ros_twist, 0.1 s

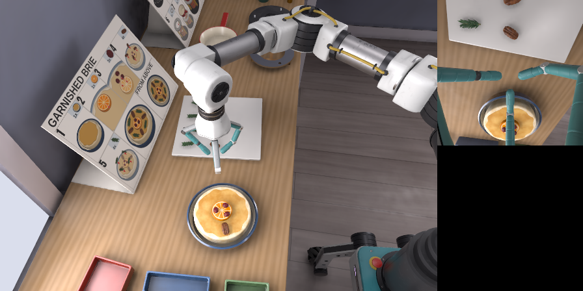R 630 -170 46, 0 1 -100, -94 34 0, 32, tips 0 -22 167, 20 11 168, -19 11 167. Camera 548 341 841, 8 -58 -81, -100 -8 -5

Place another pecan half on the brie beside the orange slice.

twist: {linear: {x: 0.031, y: -0.166, z: -0.062}, angular: {x: -0.02, y: -0.02, z: -0.06}}
gripper: {position: 0.032}
thumb: {thumb_x: 0.000, thumb_y: 0.000, thumb_z: 0.000}
index: {index_x: 0.000, index_y: 0.000, index_z: 0.000}
middle: {middle_x: 0.000, middle_y: 0.000, middle_z: 0.000}
